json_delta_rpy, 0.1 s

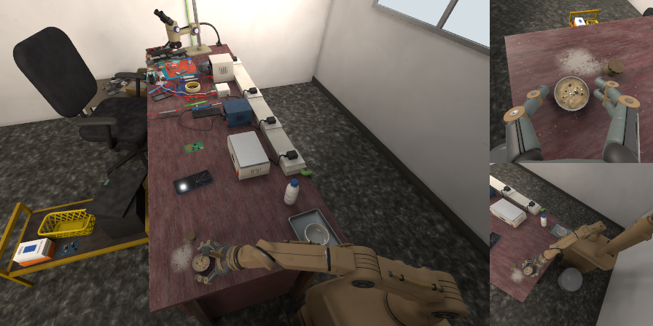R 322 547 22, 34 71 -62, 94 -32 15, 64, tips 0 -39 122, 10 39 123, -10 39 123. Camera 62 496 715, 64 -20 -74, -28 -96 1

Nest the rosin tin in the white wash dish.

{"arm": {"position": {"x": 0.2, "y": 0.6, "z": -1.2}, "grip": 0.48, "thumb": {"thumb_x": 0.0, "thumb_y": 3.1, "thumb_z": 0.1}, "index": {"index_x": 0.0, "index_y": -2.7, "index_z": 0.0}, "middle": {"middle_x": 0.0, "middle_y": -2.6, "middle_z": 0.0}}}
